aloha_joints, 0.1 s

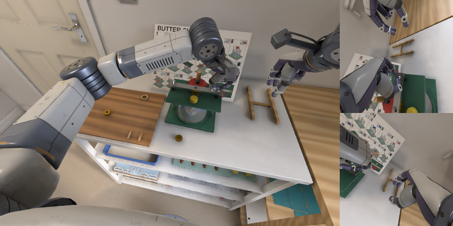R joints 132 53 -122 119 78 -67 72, 531 -222 233, 0 0 -100, 100 -8 0, 36, tips 15 22 124, 23 72 126, 6 72 125, -10 41 66, -21 39 59. L joints 80 16 -71 94 64 -74 16, 559 -74 173, 11 7 -99, -54 84 0, 2, tips 18 -33 107, 19 -57 107, 6 -44 67, -10 -41 59, -22 -41 54. Torso joints 645. Base. Head 12 51. Camera 125 16 532, 62 13 -77, 21 -98 0
[1.402, 0.280, -1.232, 1.646, 1.123, -1.284, 0.277, 0.02, 0.018, -0.033, 0.107, 0.019, -0.057, 0.107, 0.006, -0.044, 0.067, -0.010, -0.041, 0.059, -0.022, -0.041, 0.054, 2.312, 0.925, -2.134, 2.076, 1.357, -1.163, 1.252, 0.37, 0.015, 0.022, 0.124, 0.023, 0.072, 0.126, 0.006, 0.072, 0.125, -0.010, 0.041, 0.066, -0.021, 0.039, 0.059, 0.645, 0.000, 0.000, 0.000, 0.208, 0.882]

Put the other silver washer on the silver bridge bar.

[1.402, 0.281, -1.231, 1.648, 1.123, -1.284, 0.277, 0.00, 0.018, -0.036, 0.105, 0.019, -0.054, 0.106, 0.006, -0.045, 0.066, -0.010, -0.042, 0.059, -0.022, -0.041, 0.053, 2.313, 0.924, -2.133, 2.077, 1.358, -1.164, 1.253, 0.37, 0.015, 0.022, 0.124, 0.023, 0.072, 0.125, 0.006, 0.072, 0.125, -0.010, 0.041, 0.066, -0.021, 0.039, 0.059, 0.645, 0.000, 0.000, 0.000, 0.208, 0.882]
